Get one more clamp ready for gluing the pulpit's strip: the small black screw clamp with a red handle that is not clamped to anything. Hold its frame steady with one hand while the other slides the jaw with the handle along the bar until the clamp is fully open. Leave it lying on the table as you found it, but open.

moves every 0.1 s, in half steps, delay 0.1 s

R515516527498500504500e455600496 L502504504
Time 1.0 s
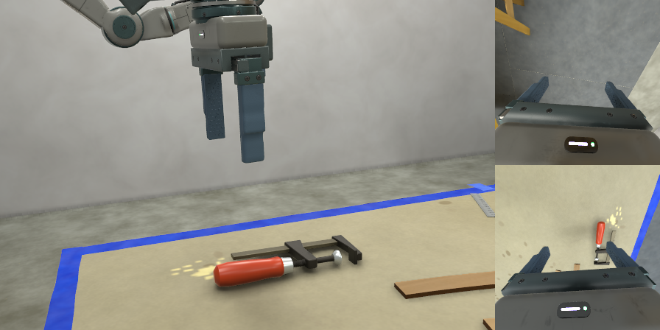C515 R491522371500600500465500594110e428424330 L499522595500600500465500594110e419487565

R515518527498498504500
R518520524500498502500
R523514506500494498500
R526514495497488494500e569322505 L506506503
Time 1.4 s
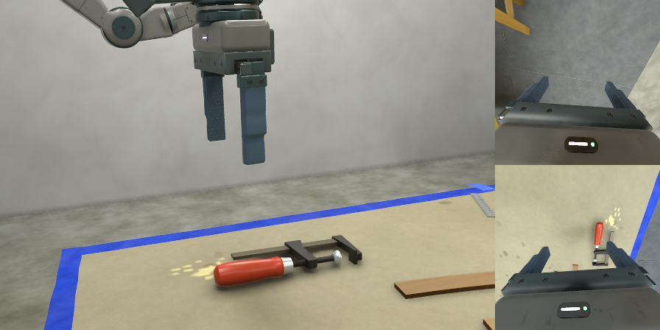C515 R491523373498600500464499593110e421442331 L498522594500600500465500594110e418487565

R529516489497482492500e632240533 Le487514495
R535520488495474492500e620280538
R541528490493468493500e574398537
R538536480493464491500e504504502
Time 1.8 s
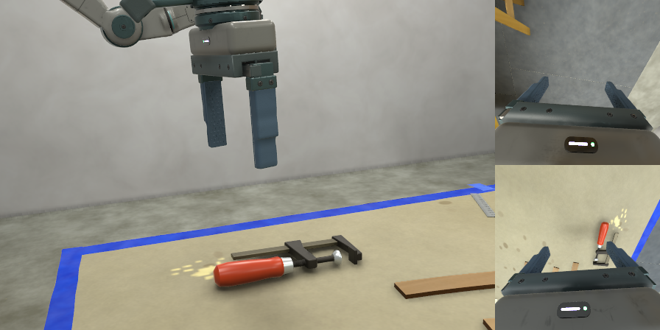C515 R493524369503600499454503589110e437411335 L498522595500600500465500594110e419487565

R533538471493462491500e491518493
R525542465493462493500
R521546468493466495500
R519544472494470497500 L502506504
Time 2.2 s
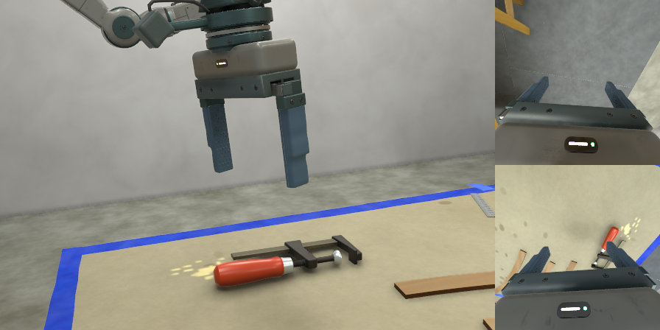C515 R497530364509600496437508577110e445406340 L498522594500600501465500594110e418487565

R536524434477450492500
R539508390465434487500 L505508508
R535516370457420488500e292694388
R524548401455418496500
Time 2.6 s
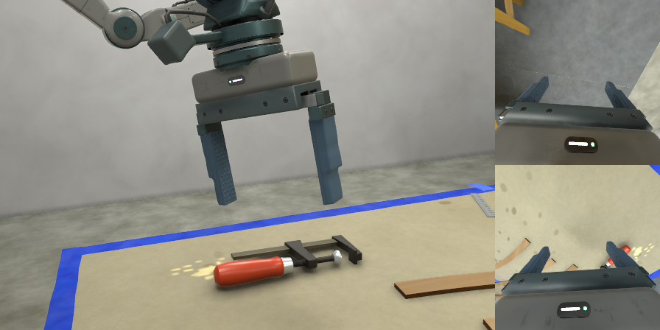C515 R502531351516598487418520553110e444408340 L499523595500600500465500594110e418487565

R529588469460428504500
R541614566477452510500 L504504502
R552616676498468520500
R562600781521474528500 L514516515
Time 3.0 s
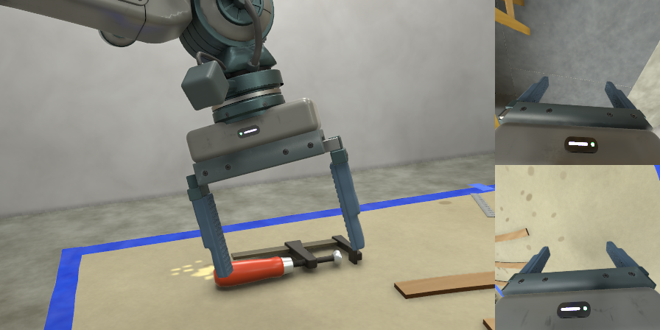C515 R504544346520595477404524514110e414461335 L497521593501600501465499594110e418487565

R535584810528468537500
R521556749519462530500
R511536668508458521500
R515520611503460514500 L498498496
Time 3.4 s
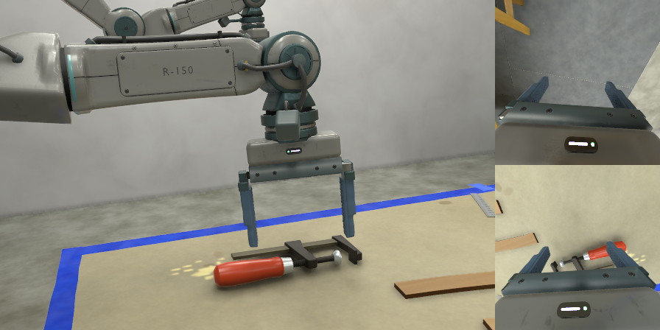C515 R510558391505599491400504498110e421499370 L499523596500600500465500594110e419487565

R517514589501466510500
R516510577501472508500
R514508563501478506500
R511504545500484504500
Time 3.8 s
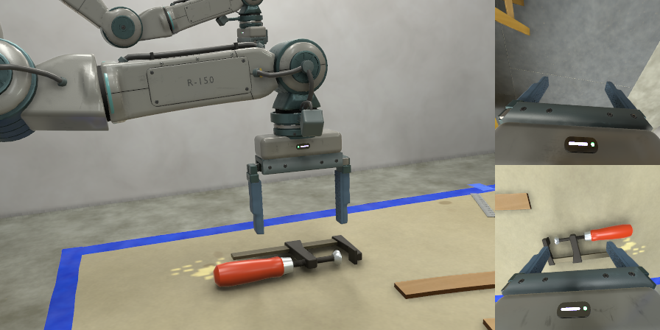C515 R512560405500600492402499478110e426506387 L498522594500600500465500594110e418487565

hold
R503502510
hold
hold
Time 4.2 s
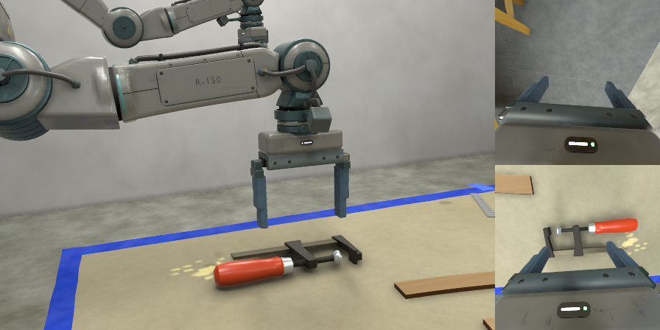C515 R512560409500600492404497473110e428508391 L498522595500600500465500594110e418487565

hold
hold
hold
hold
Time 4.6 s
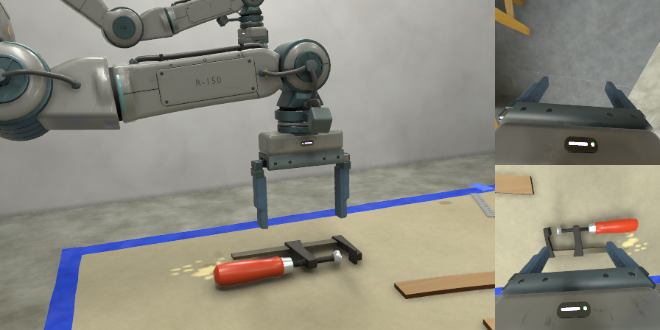C515 R513560409499600493404497473110e428508391 L499522595500600500465500594110e418487565

R502504502
R504506504
hold
hold
hold
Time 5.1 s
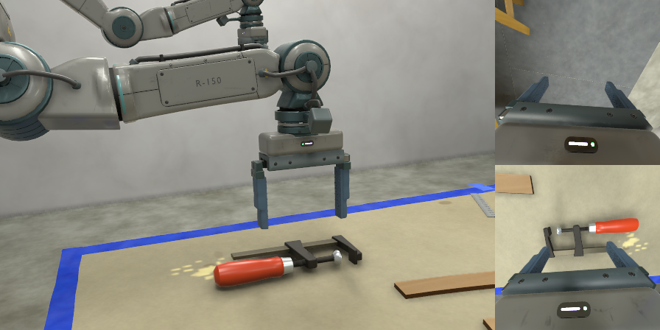C515 R513560409500600493404498473110e428508392 L498522595500600500465500594110e418487565

hold
R500518500500500500460
R500532500498500500460
R500546500498500500460
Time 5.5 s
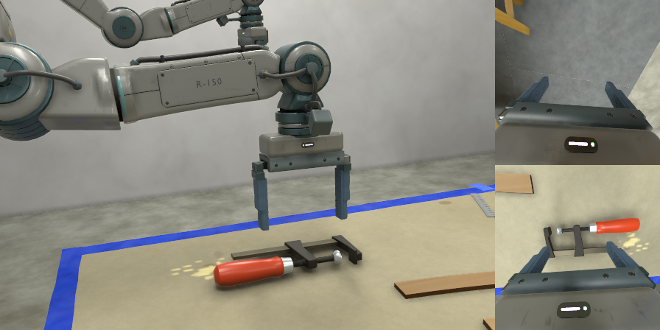C515 R513561409500600493404498473110e428508392 L498522595500600500465500594110e418487565

R500552502
R502552502500500500460
R502550502500500500464
R502542500
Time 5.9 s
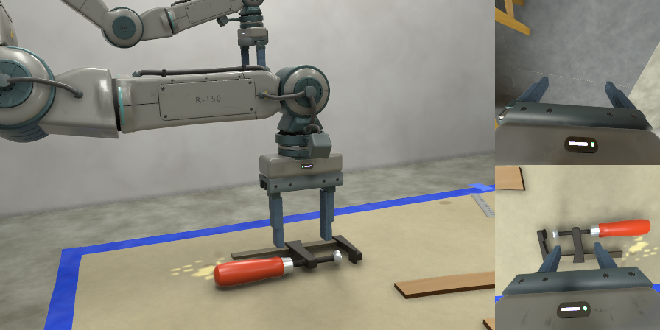C515 R512569409499600492404497473054e427509394 L498522595500600500465500594110e418487565

R502538500
R502532502
R502526502
R502518502
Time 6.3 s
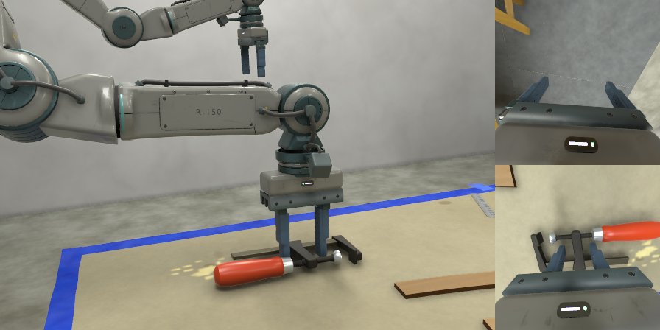C515 R512575409499600492404497473046e428510396 L498522595500600500465500594110e418487565

hold
hold
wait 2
R502506502500500500460 L506504501500500500460
R502506502500500500460 L504504502500500500460
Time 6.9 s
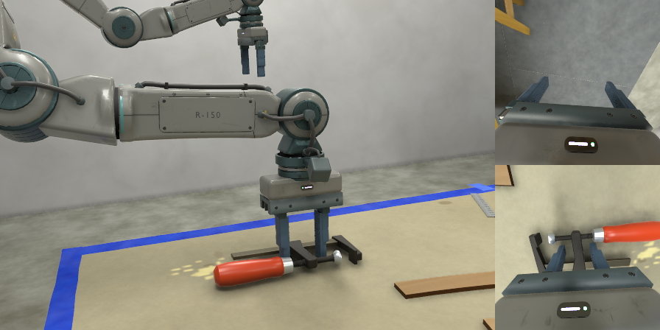C515 R512576409500600492404498473046e427510397 L498522595500600500465500594110e418487565

R502506502500500500460 L504504502500500500460
R502506502498500502460 L504506504500500500460
L504506504500500500473
hold
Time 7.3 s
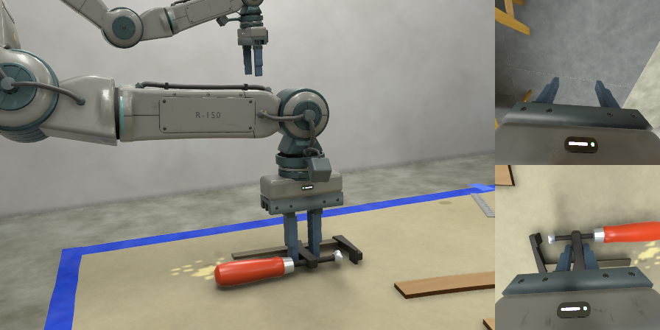C515 R513576409500600492404498473022e427510397 L498522595500600500465500594070e418487565

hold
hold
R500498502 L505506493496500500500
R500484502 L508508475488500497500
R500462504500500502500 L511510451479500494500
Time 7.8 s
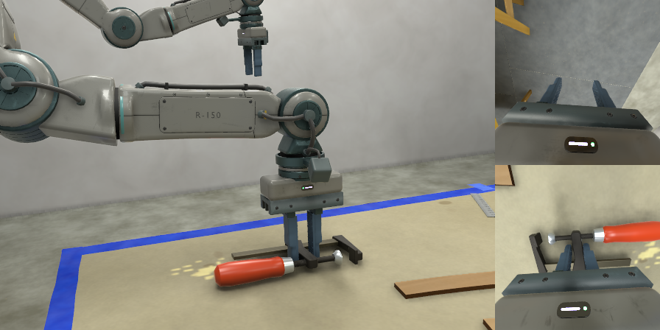C515 R513576409500600492404498473022e427510397 L498522595500600500465500594060e418487565

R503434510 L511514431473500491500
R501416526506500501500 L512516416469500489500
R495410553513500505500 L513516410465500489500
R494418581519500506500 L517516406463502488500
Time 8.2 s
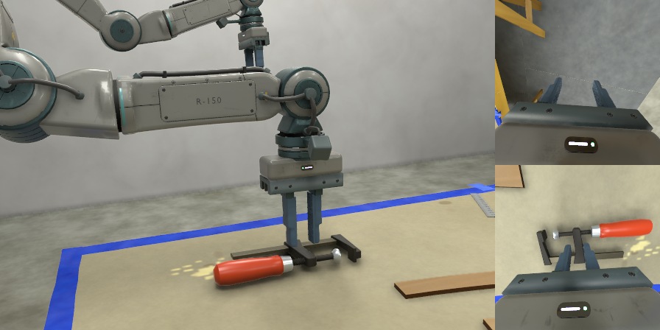C515 R513567411500600493404498473024e427509395 L500524584505599487465514593060e417489562

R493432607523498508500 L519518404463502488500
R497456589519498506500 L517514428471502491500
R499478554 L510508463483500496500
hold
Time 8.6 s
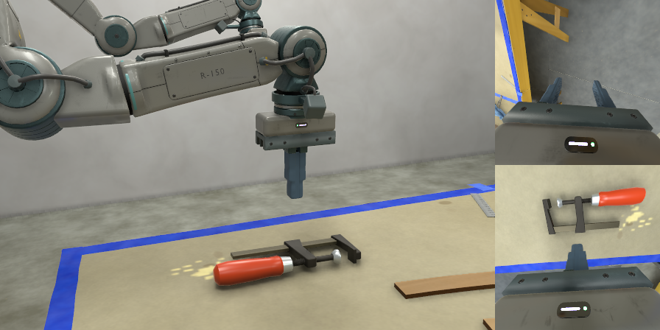C515 R511554425496600504404497472000e430509398 L502526568511594468467534588060e415492558

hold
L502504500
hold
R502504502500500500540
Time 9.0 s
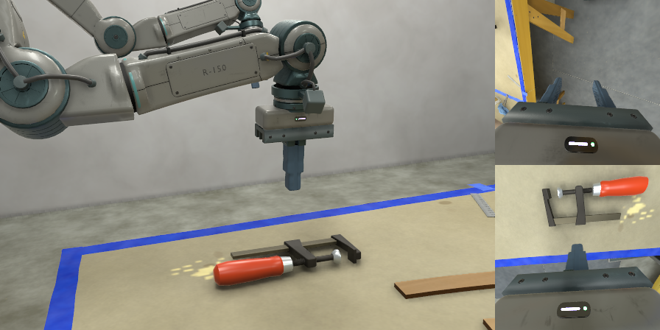C515 R511553427495600506404497472000e430509399 L502525567512593465468537587060e415493558

R503510490496500500540
R505522465492500499540
R508538439488500497540
R508550421485502495523
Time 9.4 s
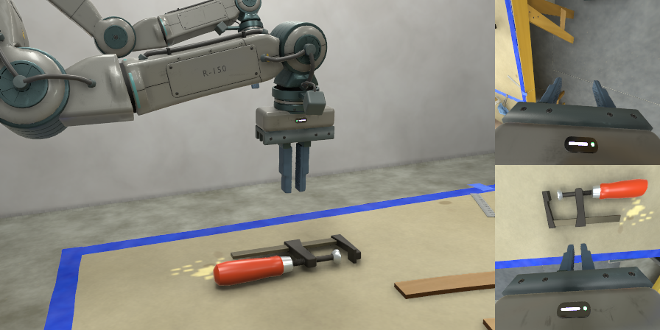C515 R511554426496600504404497472023e430509399 L502526567512593465467537587060e415493558

R508564421483502494500
R510572435483502494500
R508576459485500495500
R504572480
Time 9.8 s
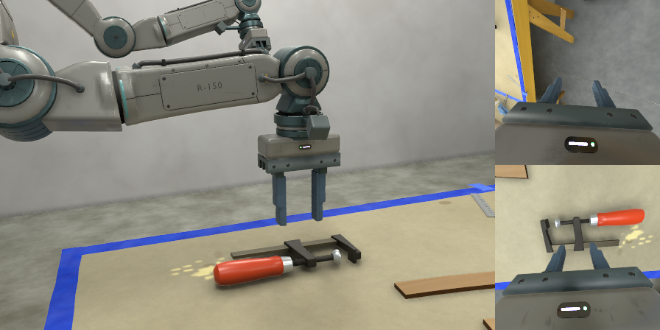C515 R512563413498600496404497473046e428509394 L502526566512593465467537587060e415493558

R501564494
R502552500
R502538502
hold
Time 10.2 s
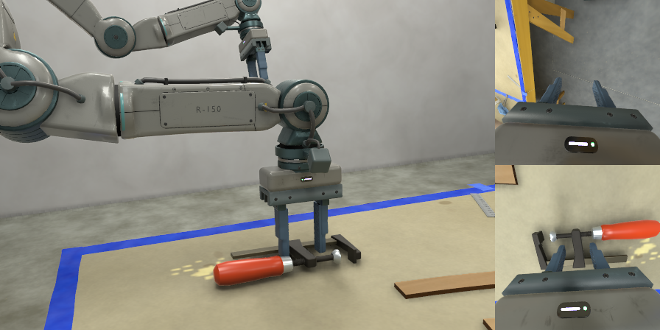C515 R512574410499600492404497473046e427510397 L502526567512593465467537587060e415493558

hold
L504504504
hold
hold
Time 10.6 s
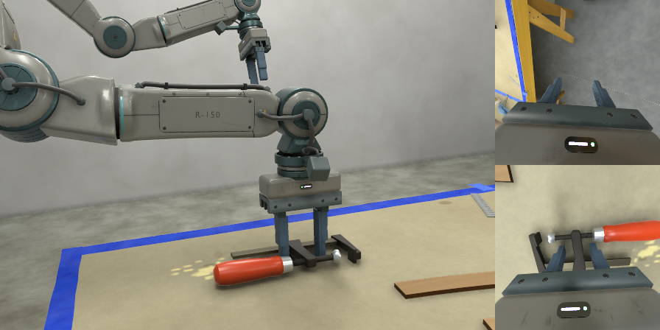C515 R512576410500600492404498473046e427510398 L502525566512593465468537587060e415493558

R502506502500500502460
R502506502500500502460
R502506502500500502460
hold
R500506500498500500475
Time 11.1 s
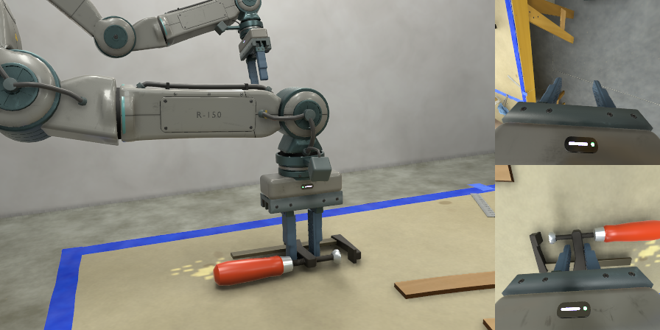C515 R513576410500600492404498473023e428510398 L502526567512593465467537587060e415493558

L502504502
hold
hold
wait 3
R500492500 L505506491496500498500
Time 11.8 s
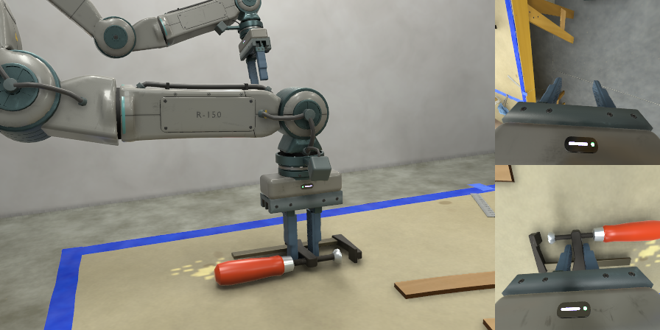C515 R513576410500600492404498473022e428510398 L502526567512593465467537587060e415493558

R500476500 L506506479492500497500
R501448506500500502500 L509508465485500495500
R502426516504500502500 L508508459483500496500
R498408540510500503500 L509510451479500494500
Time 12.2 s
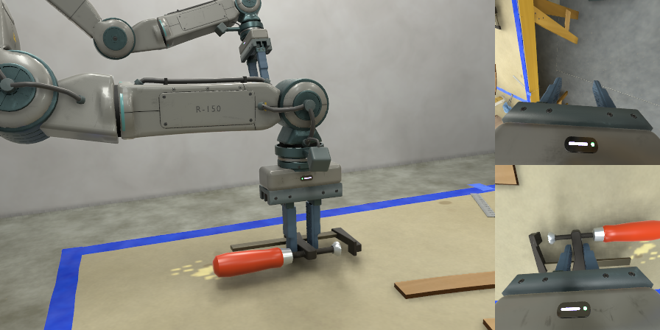C515 R512571410499600492404497473022e427510396 L503526562513591460468542585060e414494557

R497406567517500504500 L511512445477500492500
R493416595521500506500 L512512439475500492500
R492432617523498508500 L512512439475502492500
R491450632525498510500 L514512438475502492500
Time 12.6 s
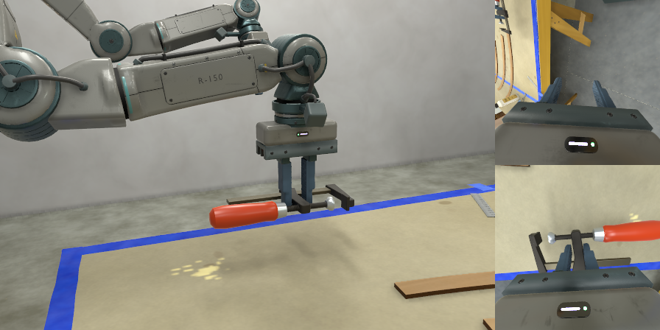C515 R511556421497600501404498472022e428509396 L504527553517584449470553579060e413495554

R492464639525498510500 L512512439475500490500
R490474642525498508500 L514512436473500491500
R488478642525498508500 L512512437473500491500
R488482642525498508500 L514510436475500492500
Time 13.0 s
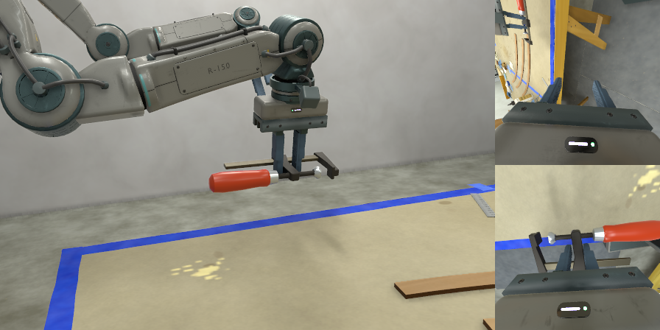C515 R509550444492599515404497471022e431511408 L506529542520575437474566570060e412497551

R490482642525498508500 L512512439475500492500
R490484642525500508500 L514514438475500492500
R490484638525500508500 L514516438475500490500
R489484632525498508500 L514516438475500490500
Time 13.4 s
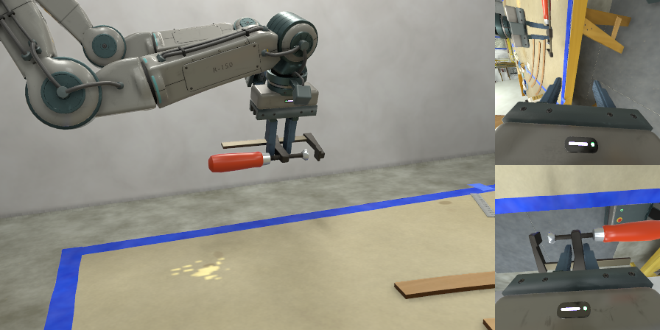C515 R507547467488595529405497470022e432512422 L508530531523565427477576560060e411498547

R490486620523498508500 L516516440475500490500
R493486607519498506500 L518520442473500493500
R493488593515500505500 L518524442475502492500
R496490577510500503500 L522530442
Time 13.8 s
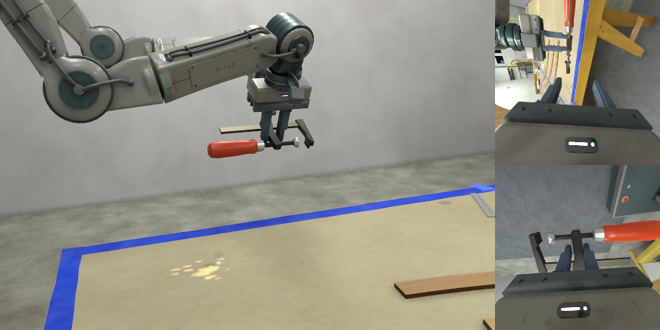C515 R505545487484590540405497468022e432511434 L510532520526552419481585548060e411499544

R498492562 L524536437492500497500
R498496540 L526540433
L525542431
L524540437
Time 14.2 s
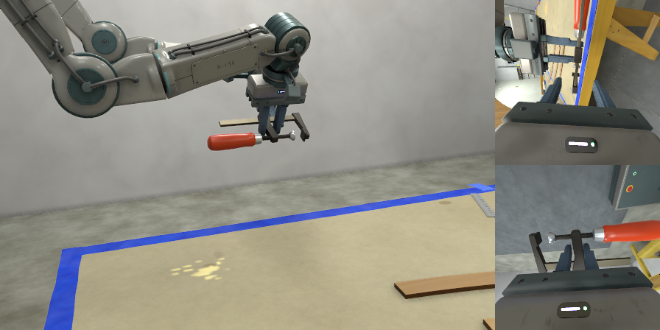C515 R504544496483589543405498468022e432510442 L513538510527547416483588543060e414496540

L523536445
L520530458
L517524468
L512516481
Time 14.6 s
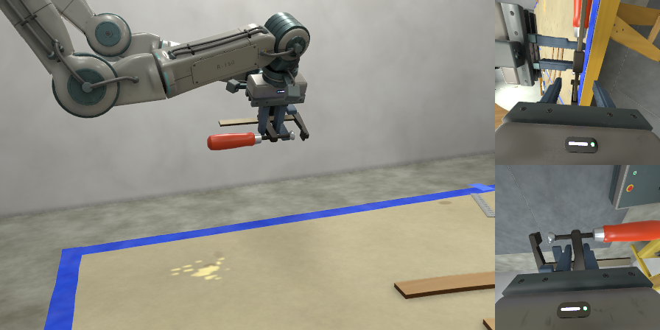C515 R504544497483588544405498468022e432510442 L516543501527547416483588544060e418493537

hold
R502500502
hold
hold
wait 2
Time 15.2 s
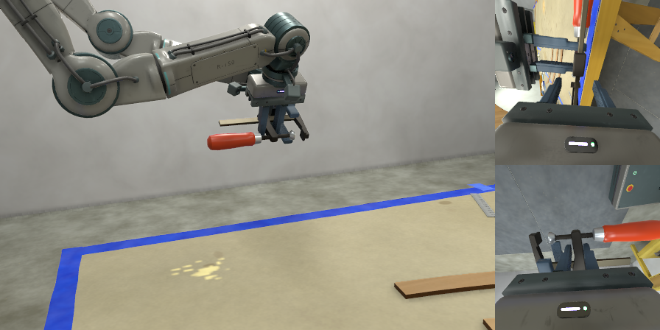C515 R504544497483588544405498468022e432510442 L517544499527547416483588544060e419491536

L508508503
L508510503
hold
hold
hold
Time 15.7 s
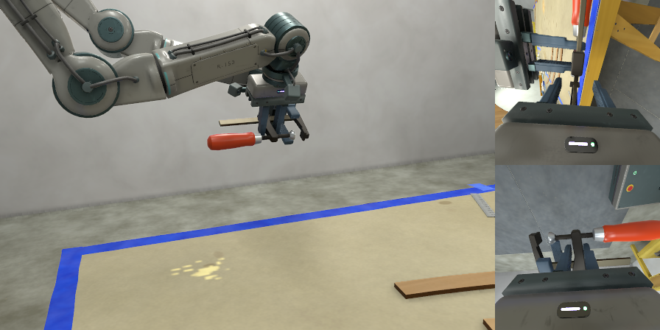C515 R504544497483588544405498468022e432510442 L517544499527547416483588544060e420491536

L506506503500500500460
L506506501500500500460
L506506501500500500460
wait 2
L506506501498500500460
hold
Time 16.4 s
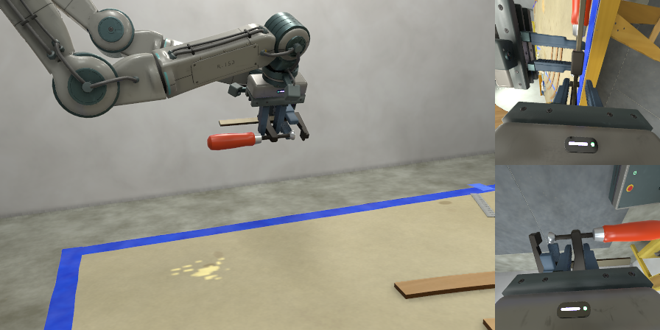C515 R504544497483588544405498468022e432510442 L517544499527547416483588544020e420491536

hold
hold
hold
L504508504
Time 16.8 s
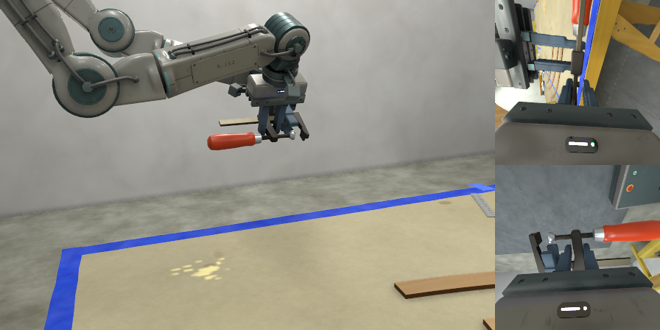C515 R504544497483589543405498468022e432510442 L518544499527546416483589543010e420490537

hold
hold
R494496497
R481496492
R458494486
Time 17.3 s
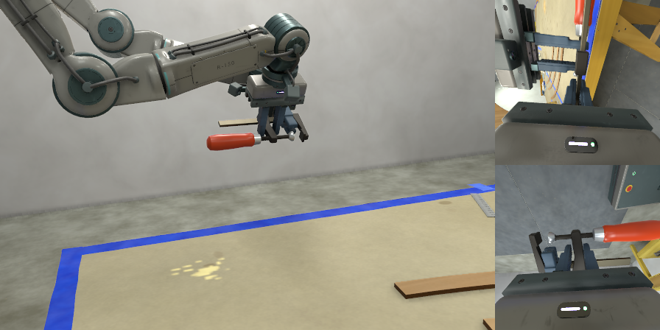C515 R504544497483589543405497468022e432510443 L517544498527546416483589543005e420491536

R438494478
R425492473
R419492472
R427494475
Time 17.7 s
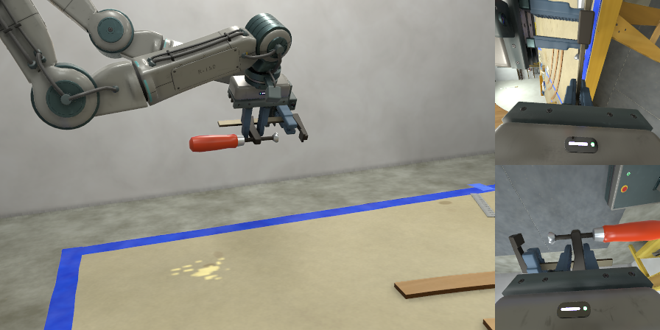C515 R494544493483589543405497469022e424514440 L517544498527546416483589543005e420491536

R438494478
R458496486
hold
hold
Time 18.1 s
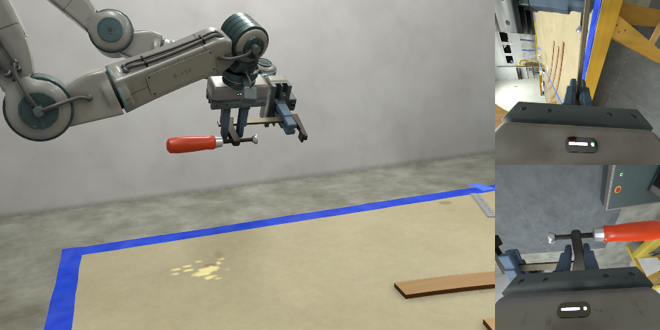C515 R484544490483589543405497468022e415518437 L517544498527546416482589543005e420491536

hold
hold
R496496496
R491496495
R489496495
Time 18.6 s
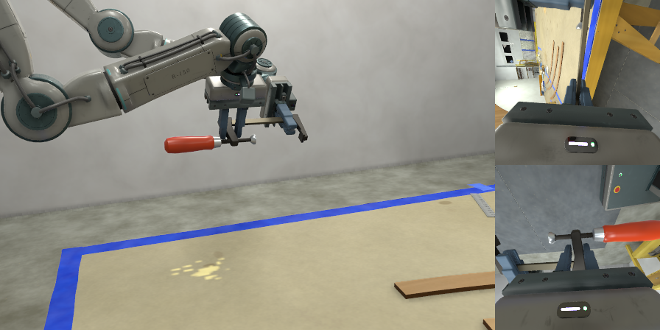C515 R484544490482589543405496468022e414518437 L517544498527546416482589543005e420491536

R489498495
hold
R492498497
R496498498
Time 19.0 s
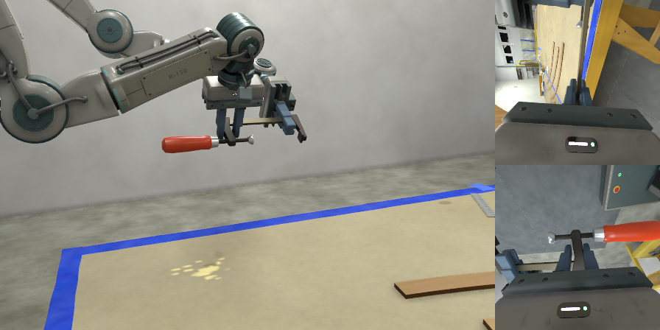C515 R483543490483589543405496469022e413518436 L516544498526546415482589543005e420491536

R500498500
R502498500
hold
hold
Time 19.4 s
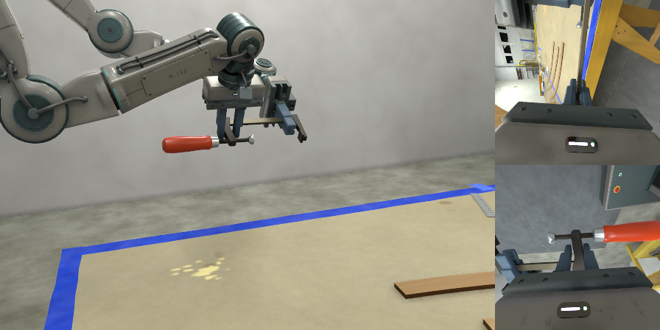C515 R483543490483589543405497469022e413518437 L517544498527546415482589543005e420491536

hold
L506506501500500500500
hold
hold
hold
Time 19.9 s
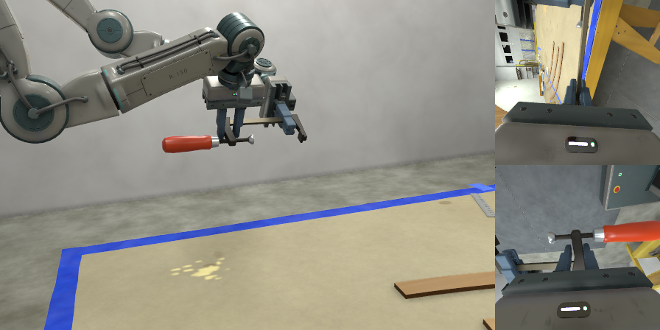C515 R483543490483589543405497469022e413518436 L517544498527546415481588543005e420491536

hold
L506506501
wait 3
L506506501
hold
hold
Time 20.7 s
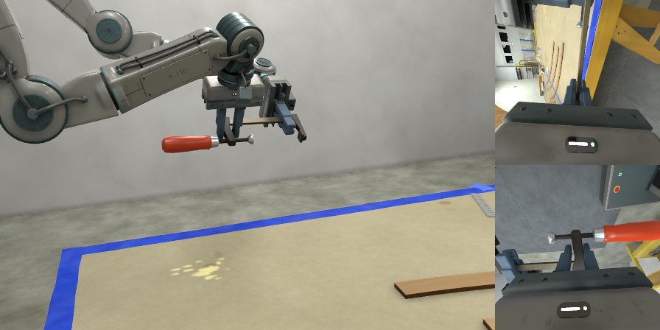C515 R483543489483589543405497469022e413518436 L516544498527546416481588543005e419491536

hold
L506506501500500500540
L506506501500500500540
L506506501500500500540
L506506501500500500540
L506506501500500500540
L506506501500500500533
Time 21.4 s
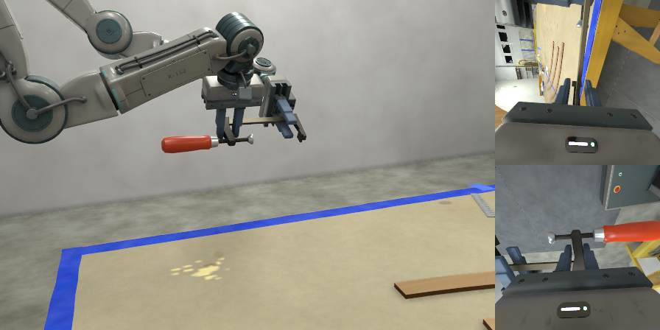C515 R483543489483588543405497468022e413518436 L516544498527547416481588543037e419491536

hold
hold
hold
hold
L504504504
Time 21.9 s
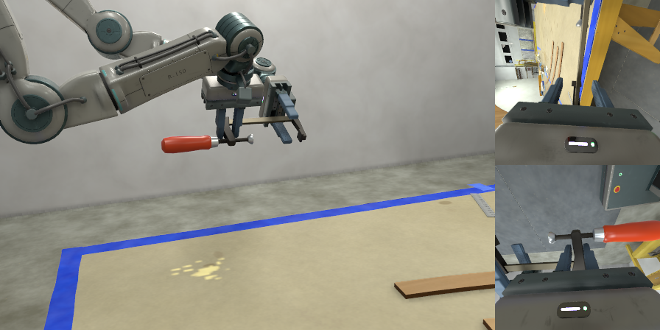C515 R483543489483588543405497468022e413518436 L517544498527547416481588543059e419491536

R503500492 L501494526500502498500
R504502478 L495482555500502496500
R506504455500500498500 L488470578
R508506437498500496500 L480462586
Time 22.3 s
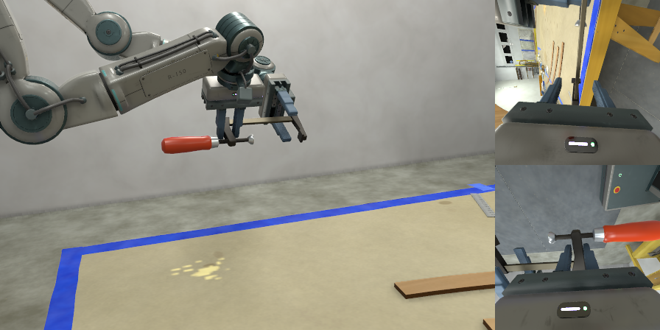C515 R483543488483589543405497468022e413518434 L516542501527547416482588543059e418492537

R511510412489500495500 L478460583500500500500
R511514392483502494500 L479464574
R516516376477502492500 L484470564
R517516368475502490500 L487476556
